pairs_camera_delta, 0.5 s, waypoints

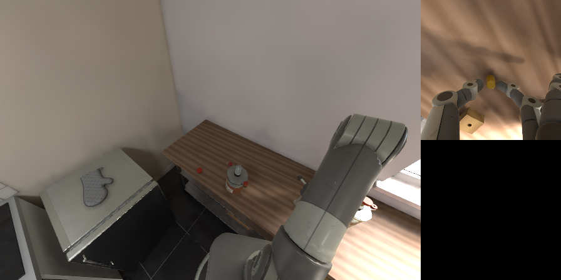R 542 369 826, 5 71 70, 95 -25 18, 27, tips 0 -27 175, 30 124 158, 0 23 178, -30 121 161. Base. Camera 882, 0 -72 -69

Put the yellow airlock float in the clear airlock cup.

position x=+0 y=+2 z=+2 rotation rx=+0.5 ry=+0.1 rz=+0.1 grip=-25 thumb thumb_x=+0 thumb_y=+9 thumb_z=-1 index index_x=+0 index_y=-4 index_z=+3 middle middle_x=+0 middle_y=-12 middle_z=-2 ring ring_x=+0 ring_y=-1 ring_z=+1 | base forward=+0 left=+0 turn_left=+0.0
